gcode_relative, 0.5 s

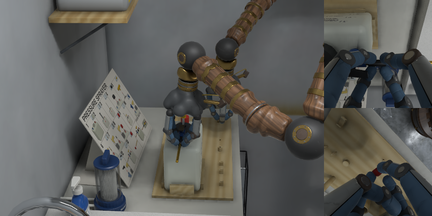R 581 2 115, 8 -8 -99, -40 91 -11, 0, tips 0 34 121, 12 -1 181, 0 27 179, -19 0 184. L 532 410 234, 12 4 -99, -93 36 -9, 17, tips 0 18 178, 18 0 178, -1 -18 178, -19 -1 178. Base. Camera -191 1672 1084, 47 -76 -45, -86 -52 -3

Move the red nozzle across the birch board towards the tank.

T1 G91 G1 X-52.1 Y99.3 Z30.8 A16.3 B6.1 C-1.0 S0.0
T2 G91 G1 X0.0 Y0.0 Z0.0 A0.0 B0.0 C0.0 S2.3
